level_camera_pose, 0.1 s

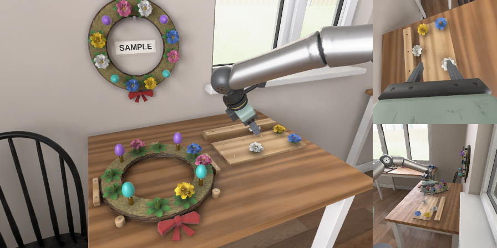R 220 352 696, 51 79 33, 29 20 -94, 60. Base. Camera 454, 0 45 89, 100 0 0
R555588424551579533529520406060 B500500500

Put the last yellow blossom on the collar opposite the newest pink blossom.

R567589433564565541543513411060
